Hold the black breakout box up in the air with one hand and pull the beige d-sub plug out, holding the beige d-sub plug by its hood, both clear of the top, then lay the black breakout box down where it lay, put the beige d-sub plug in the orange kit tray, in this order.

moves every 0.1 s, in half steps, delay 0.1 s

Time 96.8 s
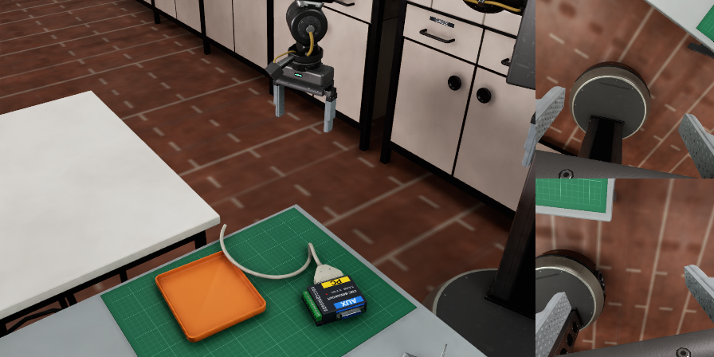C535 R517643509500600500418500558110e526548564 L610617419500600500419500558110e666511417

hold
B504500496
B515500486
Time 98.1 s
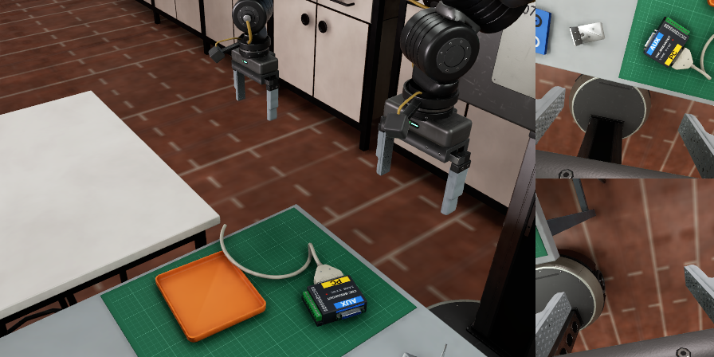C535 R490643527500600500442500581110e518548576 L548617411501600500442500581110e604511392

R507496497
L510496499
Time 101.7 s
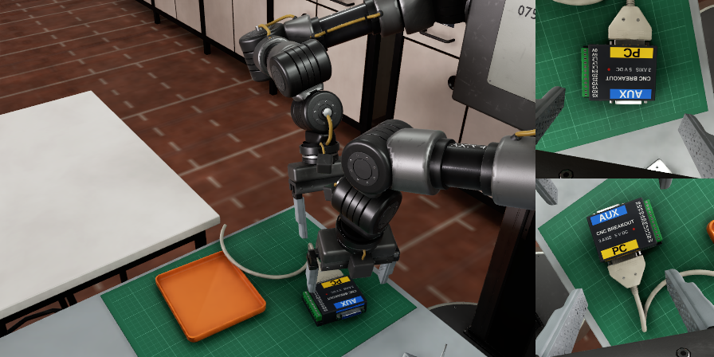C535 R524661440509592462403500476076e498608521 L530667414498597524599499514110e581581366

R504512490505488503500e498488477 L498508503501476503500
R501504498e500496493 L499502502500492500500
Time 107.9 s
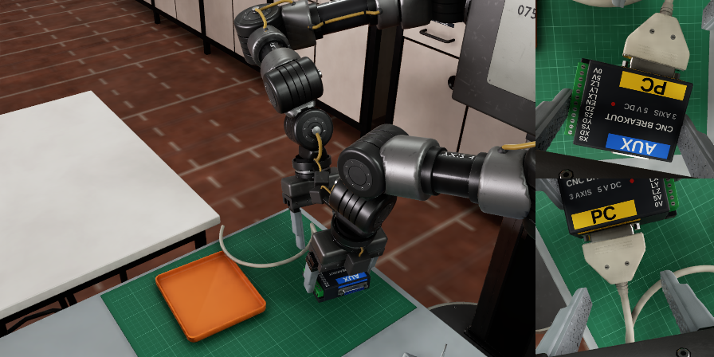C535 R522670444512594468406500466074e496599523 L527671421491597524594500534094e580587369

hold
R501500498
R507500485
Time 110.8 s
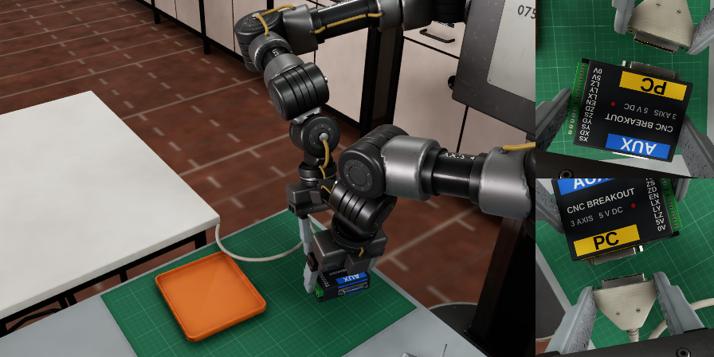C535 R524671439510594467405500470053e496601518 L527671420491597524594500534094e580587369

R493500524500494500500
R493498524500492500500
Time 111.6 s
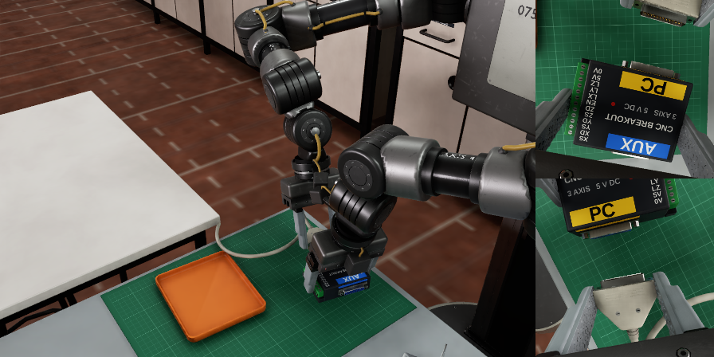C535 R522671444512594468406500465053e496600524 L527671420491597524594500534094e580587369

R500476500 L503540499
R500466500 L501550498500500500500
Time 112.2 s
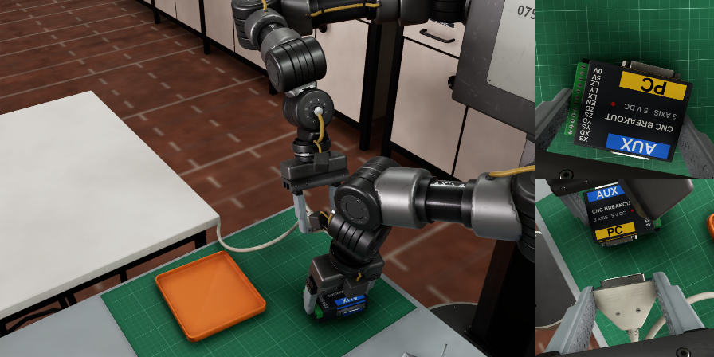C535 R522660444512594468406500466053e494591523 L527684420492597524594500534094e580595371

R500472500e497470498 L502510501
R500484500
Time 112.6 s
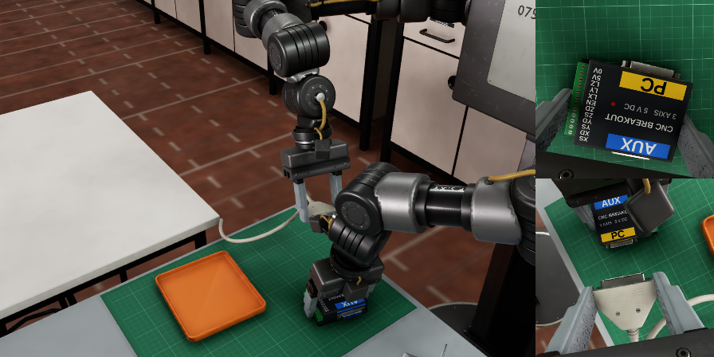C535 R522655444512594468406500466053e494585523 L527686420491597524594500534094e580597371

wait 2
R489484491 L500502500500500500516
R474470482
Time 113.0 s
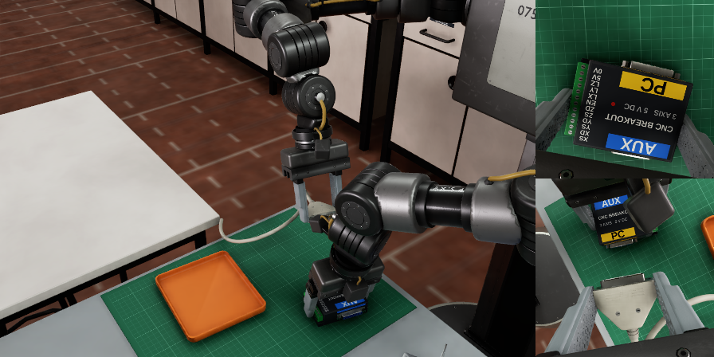C535 R522655444512594468406500466053e494585523 L527686420491597524594500534094e580597371

R456462473
R443462467e498458480 L501496498e497500501
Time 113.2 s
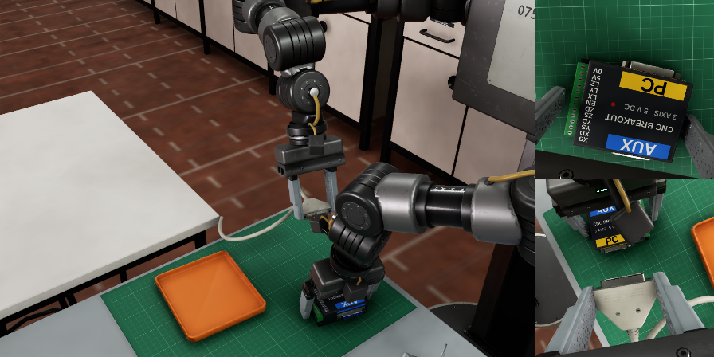C535 R518651442512594468406500465053e493583522 L527686420491597524594500534110e580597371

R430466461e500450474 L501478494e496484495
R421476456e502466466 L505458489
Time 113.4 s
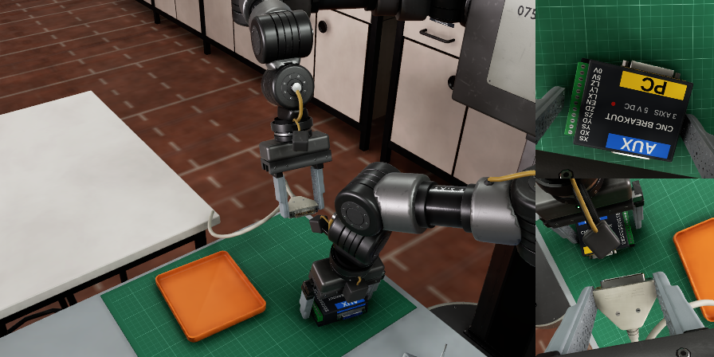C535 R511647438512594468406500465053e493579520 L527685420492597524594500534110e580597371

R417486456e502480462 L510440483
R416496458 L515428476
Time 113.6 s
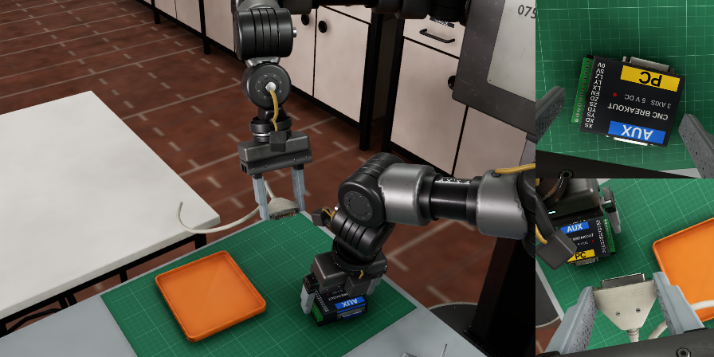C535 R502645433512594468406501465053e493575516 L528680419491597524594500534110e581594369

R415506459 L526426469
R418518461 L540434466
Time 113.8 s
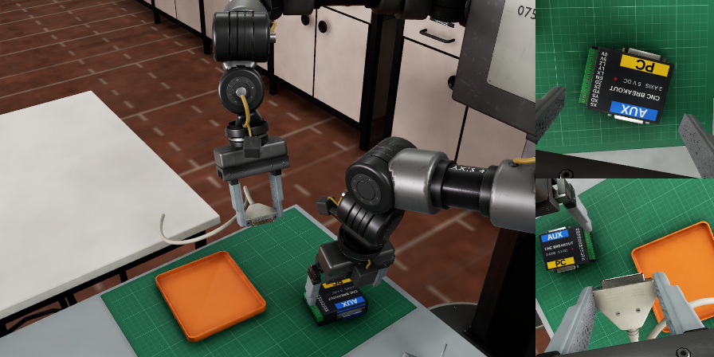C535 R492645428513594468406501465053e494574512 L530672416491597524594500534110e582589365

R429540466 L551442463
R444562473501502503500 L557454460
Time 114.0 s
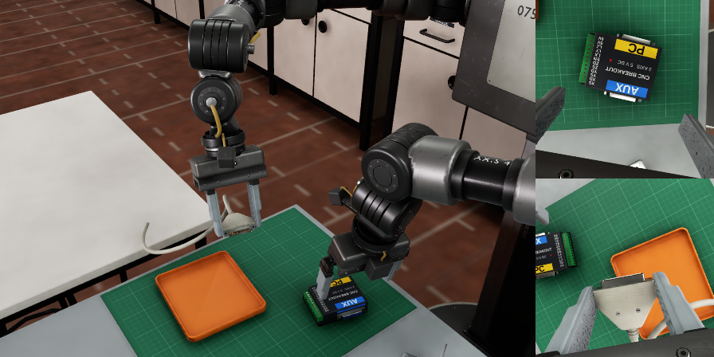C535 R484648424513594468406501465053e494574505 L535664412491597524594500534110e586584359

R464574482 L551466466
R483578494 L539474475
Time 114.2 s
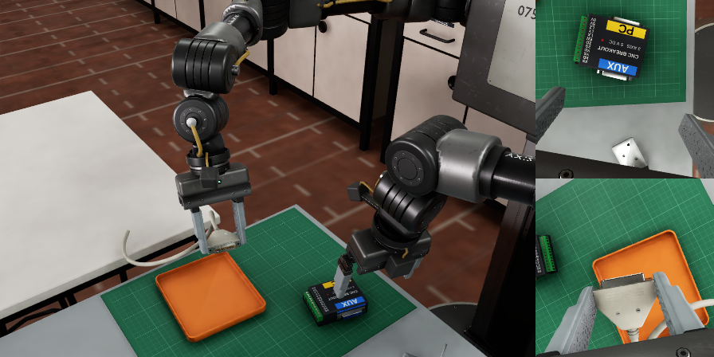C535 R478655421512594468406501466053e496577499 L541660407491597524594500534110e590582353

R496566500 L522486488
R499550502 L508496498499500497500
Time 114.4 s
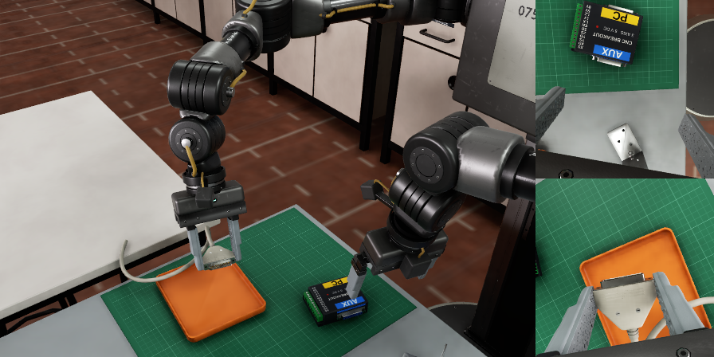C535 R477663421512594468406500466053e496582496 L544657405491597524594500534110e594580349

R499526502
R502510501 L500500500
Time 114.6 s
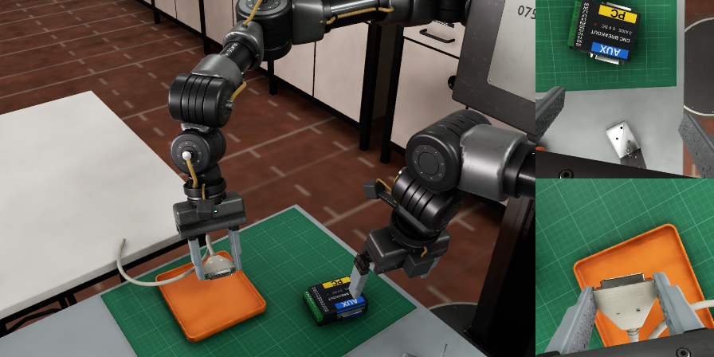C535 R477668421512594468406500466053e497585495 L545657405492597524594500534110e594579348

hold
hold
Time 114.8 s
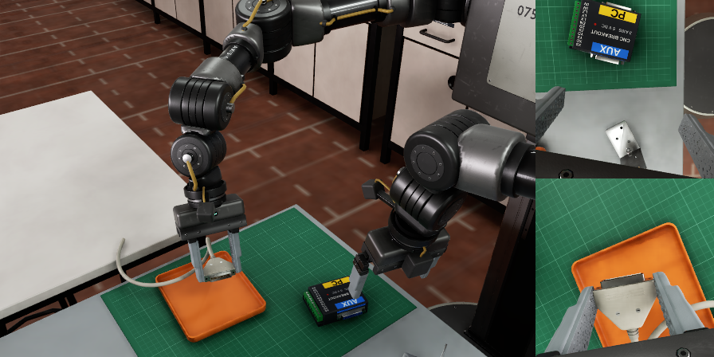C535 R477668421511594468406500466053e497586496 L545657405492597524594499534110e594579348

hold
hold
R500524500
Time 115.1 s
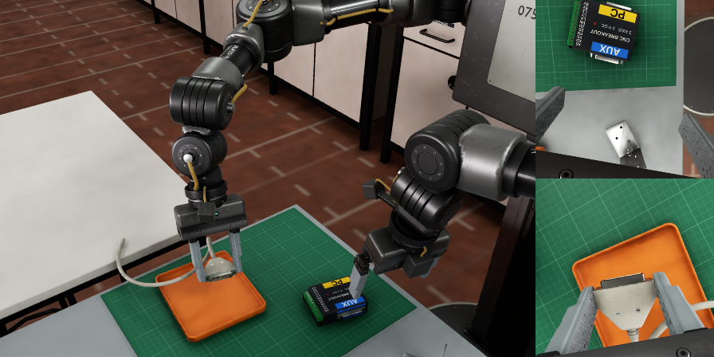C535 R477668421511594468406500466053e497586496 L545657405492597524594499534110e594579348

R500550500
R500562500
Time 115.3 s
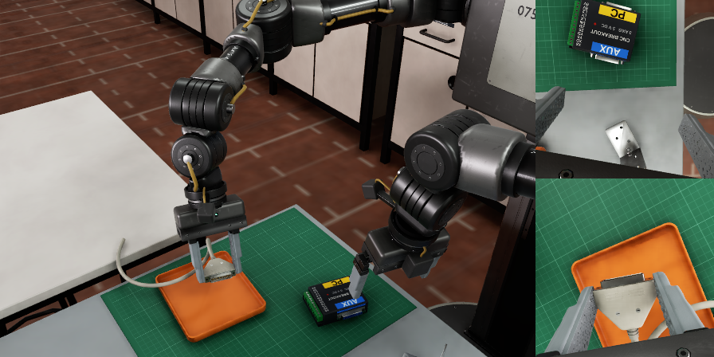C535 R477670421511594468406500466053e497587495 L545657405492597524594499534110e594579348

R500558500
R500544500
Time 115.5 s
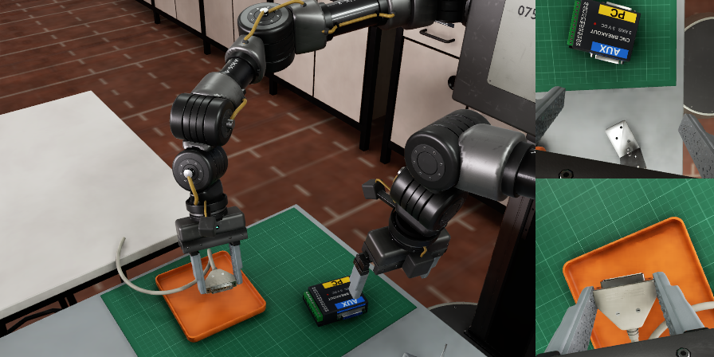C535 R477677421512594468406500466053e498591494 L545657405492597524594499534110e594579348

R500528500
R500516500
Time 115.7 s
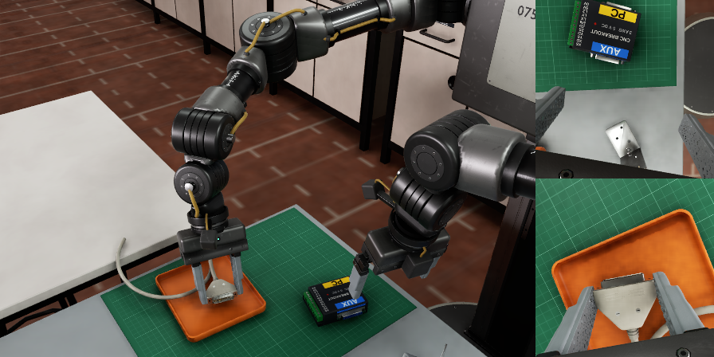C535 R477682421512594468406500466053e499595493 L545657405492597524594499534110e594579348

R500512500
R500510500
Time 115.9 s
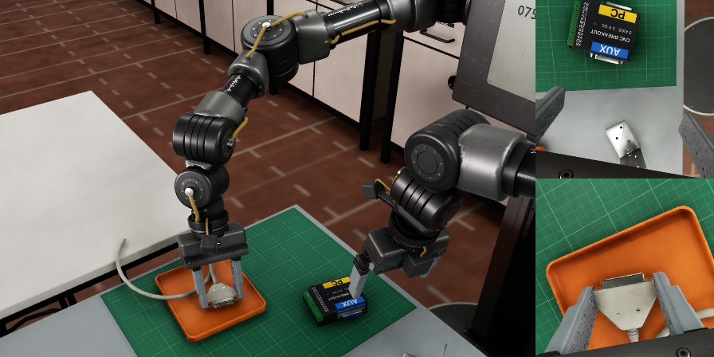C535 R477684421512594468406500466053e500596492 L545657405492597524594499534110e594579348

R500510500
hold
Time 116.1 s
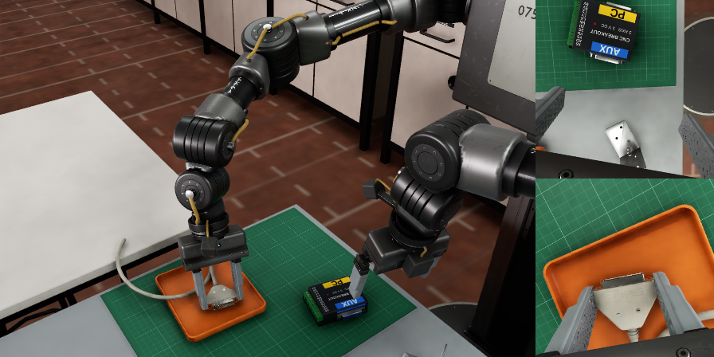C535 R477685421511594468406500466053e500597491 L545657405492597524594499534110e594579348

hold
hold
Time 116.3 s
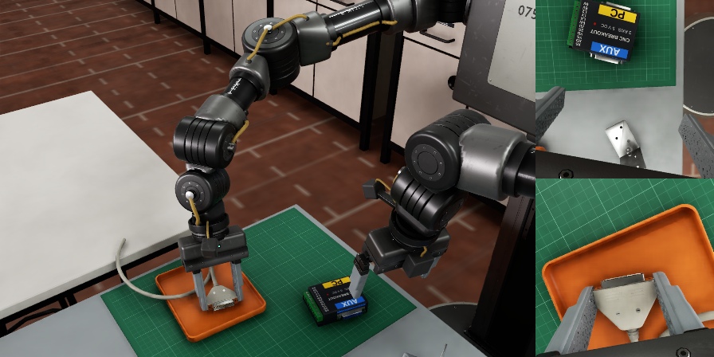C535 R477685421511594469406500466053e500597491 L545657405492597524594499534110e594579348

R500500500500500500500
hold
hold
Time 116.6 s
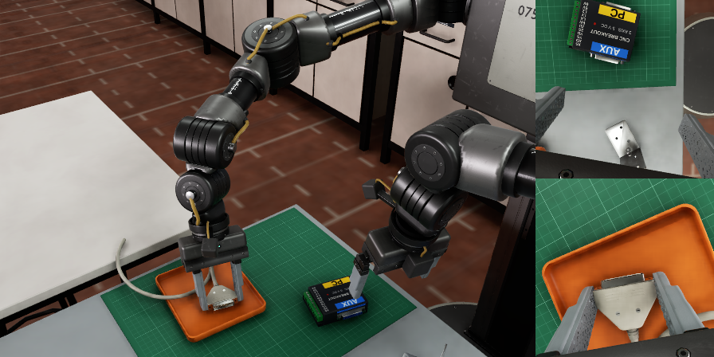C535 R477685421511594469406500466053e500597491 L545657405492597524594499534110e594579348

hold
R500500500500500500500
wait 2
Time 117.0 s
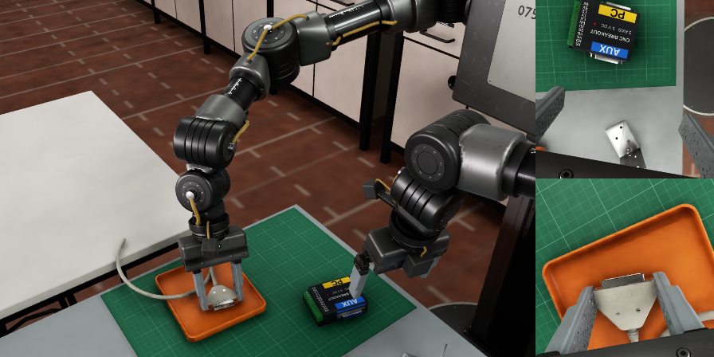C535 R477685421511595469406500466053e500597491 L545657405492597524594499534110e594579348

hold
R500500500498500499516
hold
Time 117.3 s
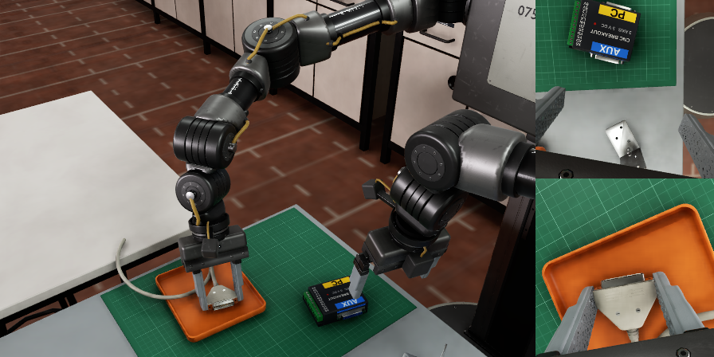C535 R477685421511595470406500466053e500596491 L545657405492597524594499534110e594579348

hold
hold
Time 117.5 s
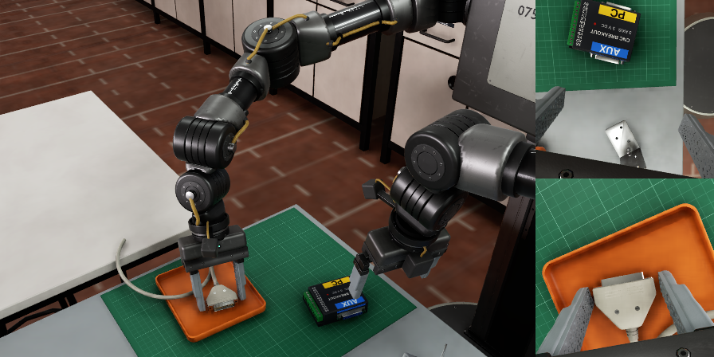C535 R477685421511594469406500466069e500597491 L545657405492597524594499534110e594579348

R499496502
R499482506498500499500
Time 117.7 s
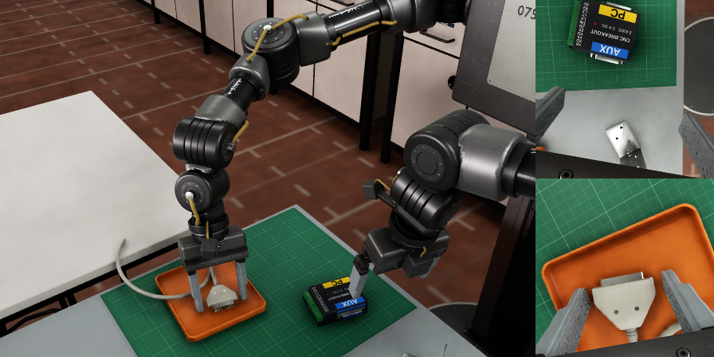C535 R477685421511594469406500466069e500597491 L545657405492597524594499534110e594579348

R497462512
R497442520
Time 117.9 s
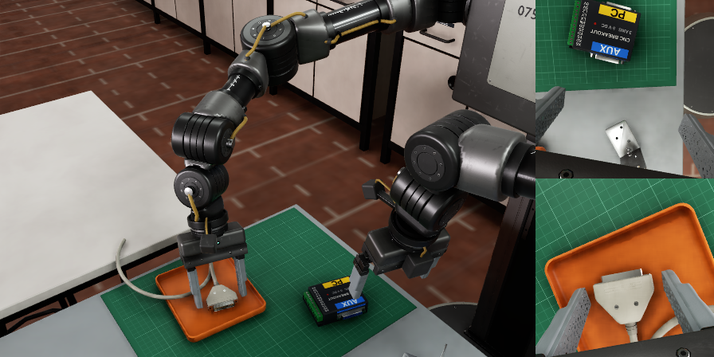C535 R476683422512594468406500466069e499596492 L545657405492597524594499534110e594579348

R498430522500500500540
R503424518
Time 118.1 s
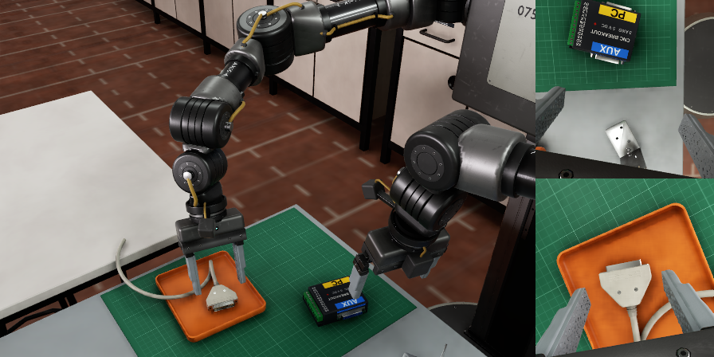C535 R476676424511594468406500466069e498592496 L545657405492597524594499534110e594579348

R509424515
R513436513
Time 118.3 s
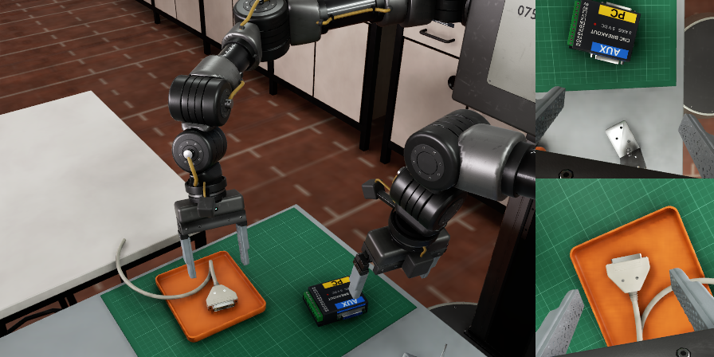C535 R477667426511594468406500466091e496588501 L545657405492597524594499534110e594579348

R511448509
R507470504
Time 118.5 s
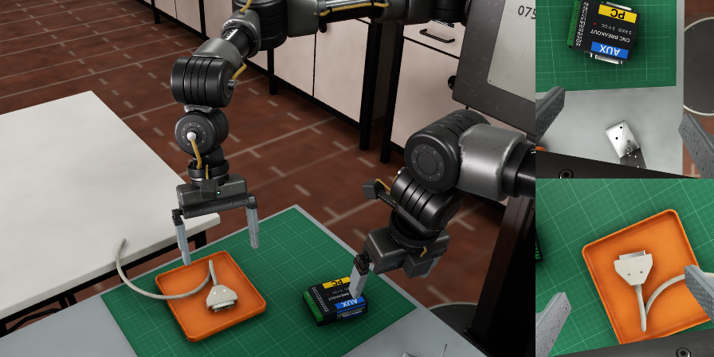C535 R478661427511594468406500466109e495584504 L545657405492597524594499534110e594579348

hold
hold
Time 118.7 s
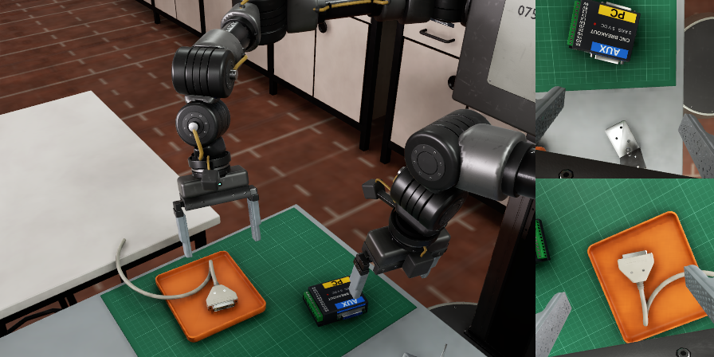C535 R479658428511594468406500466109e495582505 L545657405492597524594499534110e594579348

hold
hold
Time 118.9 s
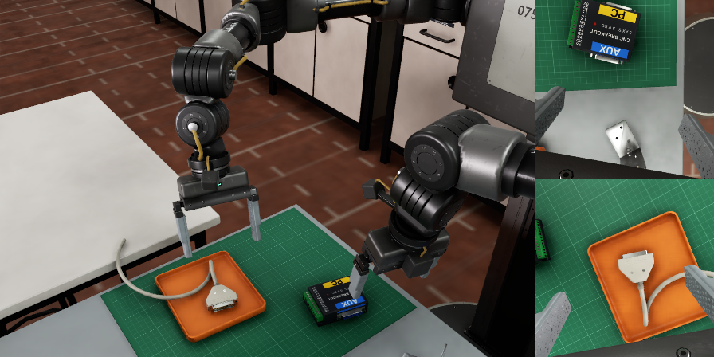C535 R478658428511594468406500466109e495582505 L545657405492597524594499534110e594579348

hold
hold
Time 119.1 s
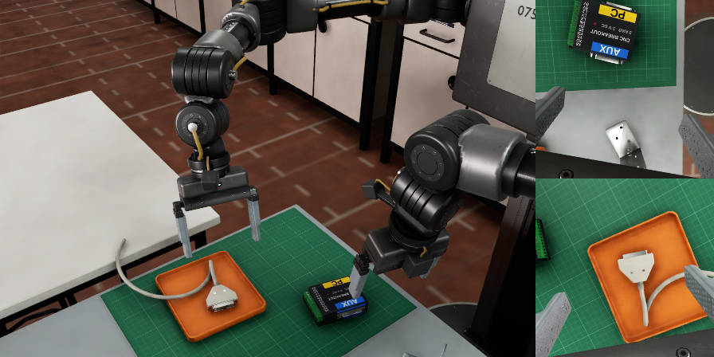C535 R478658428511594468406500466109e495582505 L545657405492597524594499534110e594579348

hold
hold
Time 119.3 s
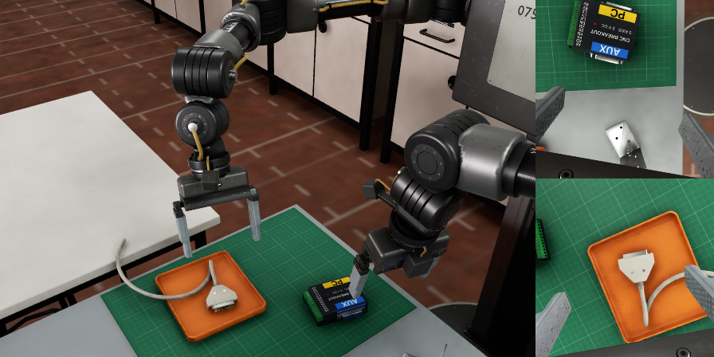C535 R478658428511594468406500466109e495582505 L545657405492597524594499534110e594579348

hold
hold
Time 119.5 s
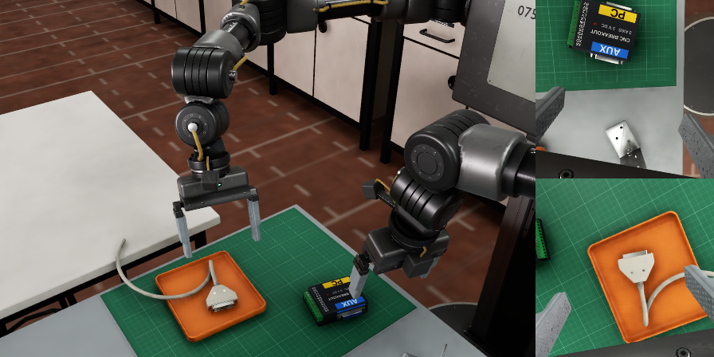C535 R478658428511594468406500466109e495582505 L545657405492597524594499534110e594579348

done
